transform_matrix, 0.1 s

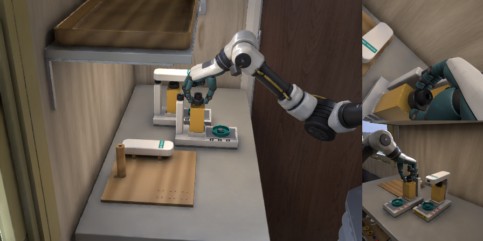R 564 -464 151, 13 -16 -98, 99 10 11, 32, tips 15 22 125, 23 69 126, 7 70 126, -10 43 56, -22 42 51. Base. Camera 407 745 715, 15 -87 -47, -98 -18 2
matrix: -0.076 0.989 0.126 0.564 0.983 0.095 -0.156 -0.464 -0.166 0.112 -0.980 0.151; gripper: 0.032; thumb: 0.015 0.022 0.125; index: 0.023 0.069 0.126; middle: 0.007 0.070 0.126; ring: -0.010 0.043 0.056; little: -0.022 0.042 0.051
base: 0.000 0.000 0.000

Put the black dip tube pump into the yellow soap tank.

matrix: -0.334 0.942 0.016 0.565 0.942 0.334 -0.021 -0.466 -0.025 0.008 -1.000 0.164; gripper: 0.039; thumb: 0.015 0.019 0.124; index: 0.023 0.072 0.126; middle: 0.007 0.073 0.126
